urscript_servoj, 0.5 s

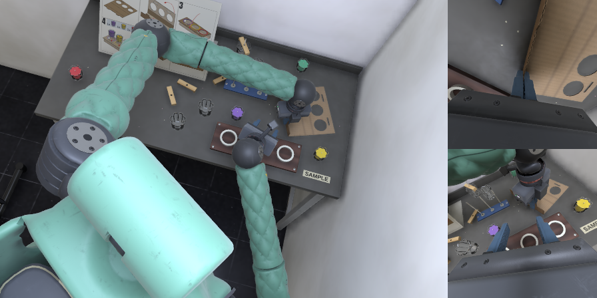R joints 18 11 -56 120 -12 -81 -139, 619 147 155, 75 25 -62, 31 -95 0, 56. L joints 57 37 -79 94 62 -82 -67, 761 150 25, 0 0 -100, 84 -55 1, 1. Torso joints 870. Base. Camera 61 -101 1349, 31 22 -93, 76 -65 10
servoj([0.3214, 0.1835, -0.9699, 2.0987, -0.2128, -1.4176, -2.4334]) # right
rq_move(125) # right
servoj([0.9885, 0.6494, -1.3848, 1.6467, 1.0897, -1.4232, -1.1621]) # left
rq_move(253) # left
set_torso([0.870])
set_base([0.000, 0.000, 0.0000])

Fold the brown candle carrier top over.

servoj([0.3254, 0.1828, -0.9680, 2.0800, -0.2094, -1.4018, -2.4307]) # right
servoj([1.0221, 0.6863, -1.4208, 1.6214, 1.1286, -1.3873, -1.5244]) # left
rq_move(254) # left
set_base([0.000, 0.000, -0.0002])
